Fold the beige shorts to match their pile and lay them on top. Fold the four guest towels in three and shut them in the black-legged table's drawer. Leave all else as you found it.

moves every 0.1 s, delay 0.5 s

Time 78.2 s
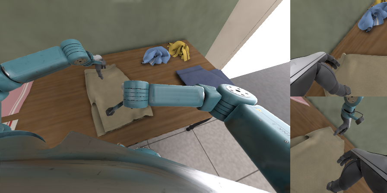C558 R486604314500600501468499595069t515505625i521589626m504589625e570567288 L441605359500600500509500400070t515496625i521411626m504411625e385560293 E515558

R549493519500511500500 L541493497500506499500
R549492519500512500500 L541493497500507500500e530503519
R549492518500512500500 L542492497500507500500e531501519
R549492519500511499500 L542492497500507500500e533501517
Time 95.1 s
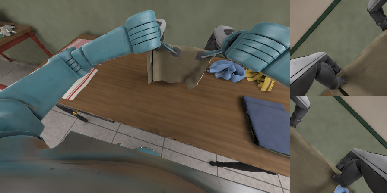C558 R562559343512587548521451584000t515528623i521543623m504544624e615549268 L514559355512587548479549416002t515471624i521455624m505454625e437559321 E515558

hold
hold
hold
hold
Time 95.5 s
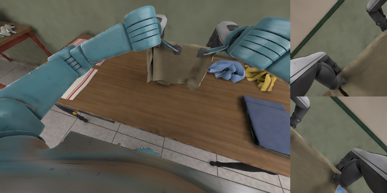C558 R562558343512587548521451584000t515528623i521543623m504544624e615549268 L514558355512587549479550416002t515471624i521455624m505454625e437559321 E515558

hold
hold
hold
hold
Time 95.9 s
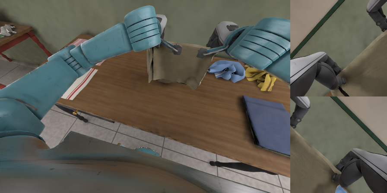C558 R562558343512587548521451584000t515528623i521543623m504544624e615549268 L514558355512587549479550416002t515471624i521455624m505454625e437559321 E515558

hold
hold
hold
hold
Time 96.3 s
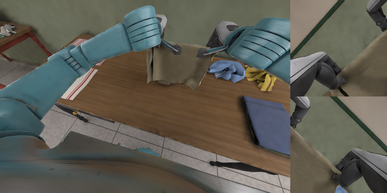C558 R562558343512587548521451584000t515528623i521543623m504544624e615549268 L514558355512587549479550416002t515471624i521455624m505454625e437559321 E515558

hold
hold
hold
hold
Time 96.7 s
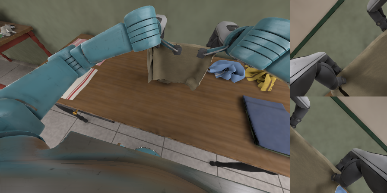C558 R562558343512587548521451584000t515528623i521543623m504544624e615549268 L514558355512587549479550416002t515471624i521455624m505454625e437559321 E515558

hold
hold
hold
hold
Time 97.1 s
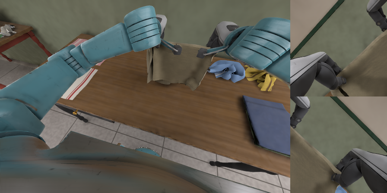C558 R562558343512587548521451584000t515528623i521543623m504544624e615549268 L514558355512587549479550416002t515471624i521455624m505454625e437559321 E515558

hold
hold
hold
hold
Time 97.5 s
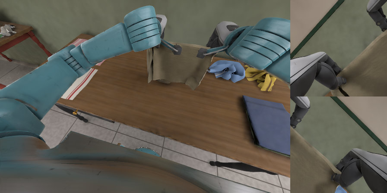C558 R562558343512587548521451584000t515528623i521543623m504544624e615549268 L514558355512587549479550416002t515471624i521455624m505454625e437559321 E515558

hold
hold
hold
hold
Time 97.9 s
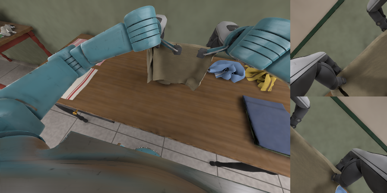C558 R562558343512587548521451584000t515528623i521543623m504544624e615549268 L514558355512587549479550416002t515471624i521455624m505454625e437559321 E515558

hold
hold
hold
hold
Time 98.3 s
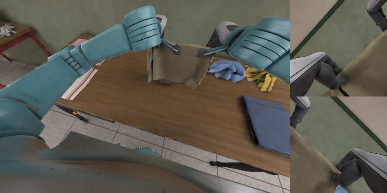C558 R562558343512587548521451584000t515528623i521543623m504544624e615549268 L514558355512587549479550416002t515471624i521455624m505454625e437559321 E515558

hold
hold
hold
B500499500
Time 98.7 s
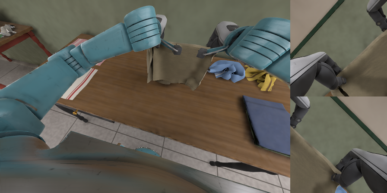C558 R562558343512587548521451584000t515528623i521543623m504544624e615549268 L514558355512587549479550416002t515471624i521455624m505454625e437559321 E515558

B499495500
B498487499
B497479498
R502499499501500500500 B495472498
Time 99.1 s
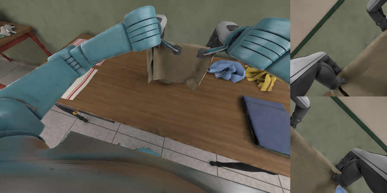C558 R562558343512587548521451584000t515528623i521543623m504544624e615549268 L514558355512587549479550416002t515471624i521455624m505454625e437559321 E515558

B494465498
B493459498
B492453497
B492448496
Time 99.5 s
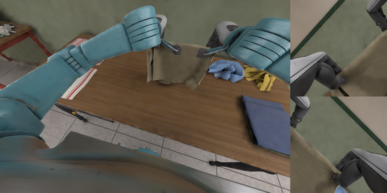C558 R562558343512587548521451584000t515528623i521543623m504544624e617549267 L514558355512587549479550416002t515471624i521455624m505454625e439559321 E515558

R501500499 B491443496
B490439496
B489435496
B489433496
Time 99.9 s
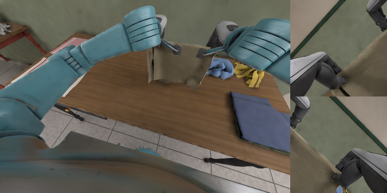C558 R562558343513587549521450584000t515528623i521543623m504544624e618549267 L514558355512587549479550416002t515471624i521455624m505454625e440559320 E515558

B488431496
B488430496
B488430495
B489431495
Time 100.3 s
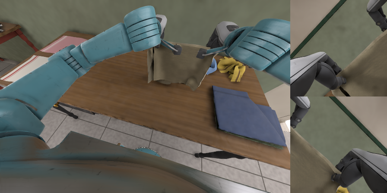C558 R562558343512587549521450584000t515528623i521543623m504544624e619549266 L514558355512587549479550416002t515471624i521455624m505454625e441559320 E515558

B489432496
B489434496
B490438496
B490442496
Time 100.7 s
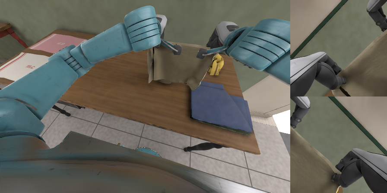C558 R562558343512587549521450584000t515528623i521543623m504544624e619549266 L514558355512587549479550416002t515471624i521455624m505454625e441559320 E515558

B491446497
B492451497
B493457497
B494463497
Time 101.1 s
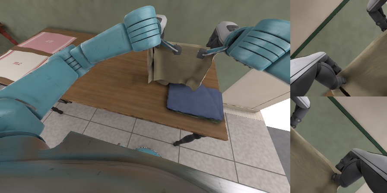C558 R562558343512587549521450584000t515528623i521543623m504544624e618549267 L514558355511587549479550416001t515471624i521455624m505454625e440559320 E515558

B495470498
B496477499
B497484499
B499492499
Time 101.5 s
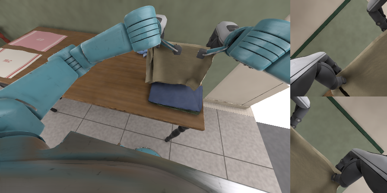C558 R562558343512587549521450584000t515528623i521543623m504544624e617549267 L514558355511587549479550416001t515471624i521455624m505454625e439559321 E515558

hold
hold
hold
hold
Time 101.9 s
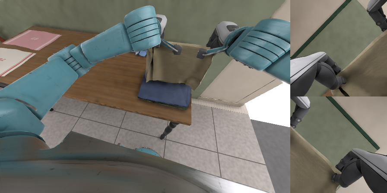C558 R562558343512587549521450584000t515528623i521543623m504544624e615549268 L514558355511587549479550416001t515471624i521455624m505454625e437559321 E515558

hold
hold
hold
hold
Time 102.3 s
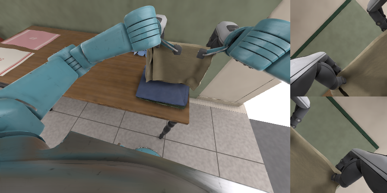C558 R562558343512587549521450584000t515528623i521543623m504544624e615549268 L514558355512587549479550416001t515471624i521455624m505454625e437559321 E515558

hold
hold
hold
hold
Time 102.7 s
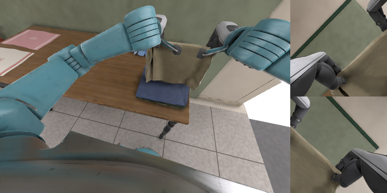C558 R562558343512587549521450584000t515528623i521543623m504544624e615549268 L514558355512587549479550416001t515471624i521455624m505454625e437559321 E515558

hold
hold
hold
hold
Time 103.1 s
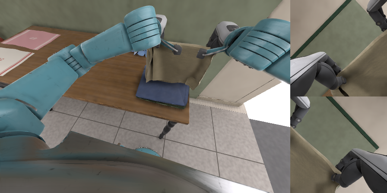C558 R562558343512587549521450584000t515528623i521543623m504544624e615549268 L514558355512587549479550416001t515471624i521455624m505454625e437559321 E515558

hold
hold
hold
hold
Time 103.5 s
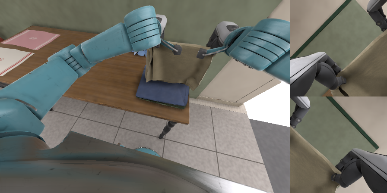C558 R562558343512587549521450584000t515528623i521543623m504544624e615549268 L514558355512587549479550416001t515471624i521455624m505454625e437559321 E515558

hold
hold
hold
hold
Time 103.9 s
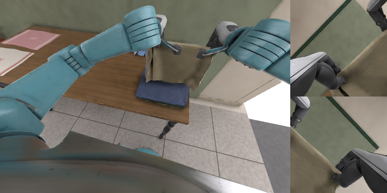C558 R562558343512587549521450584000t515528623i521543623m504544624e615549268 L514558355512587549479550416001t515471624i521455624m505454625e437559321 E515558

R501500513 L501500513
R501499527 L501499526
R501500534 L501499533
R501499533 L501499533
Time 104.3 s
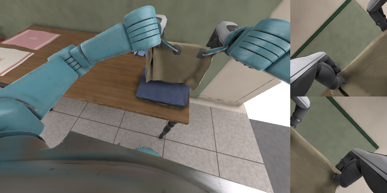C558 R562558343512587549521450584000t515528623i521543623m504544624e615549268 L514558355512587549479550416001t515471624i521455624m505454625e437559321 E515558

R501499532 L501499532
R502499533e489496511 L502499532e501494501
R502499534501499500500e488495511 L502499533e502493502
R501499533e487496512 L502499533501500499500
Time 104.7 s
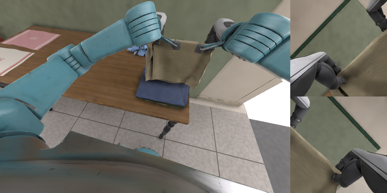C558 R563558352513587548521450584000t515528623i521543623m504544624e612549271 L514558364511587548479550416001t515471624i521455624m505454625e436558321 E515558

R501499533 L501499532
R501499533 L501499532
R501498533 L502498532
R501499529 L502499529
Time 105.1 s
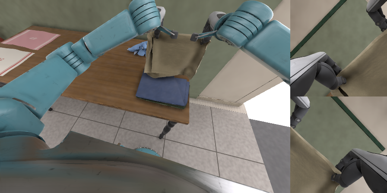C558 R563558366512587548521450584000t515528623i521543623m504544624e607548276 L515558378511587548479550416001t515471624i521455624m505454625e437556322 E515558

R499505513 L499505513500499500500
R497511495 L497512495
R496515485 L496515484501500500500
R496515483 L496515483
